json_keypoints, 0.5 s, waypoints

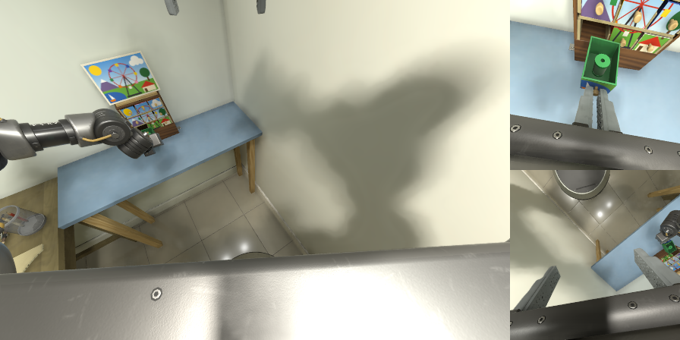R 441 30 570, 0 0 -100, 0 100 0, 110. L 634 408 93, 64 30 -71, 42 -91 0, 8. Base. Camera 120 -4 636, 55 -3 -84, -6 -100 0
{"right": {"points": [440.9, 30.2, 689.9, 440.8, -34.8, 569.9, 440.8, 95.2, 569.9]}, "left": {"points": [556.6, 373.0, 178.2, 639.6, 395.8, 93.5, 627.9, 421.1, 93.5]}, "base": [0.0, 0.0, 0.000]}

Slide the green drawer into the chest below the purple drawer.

{"right": {"points": [441.3, 30.1, 689.8, 441.3, -35.0, 569.8, 441.2, 95.0, 569.8]}, "left": {"points": [568.0, 382.9, 182.1, 648.2, 414.1, 97.5, 635.6, 436.0, 97.4]}, "base": [-0.8, 0.0, 0.000]}
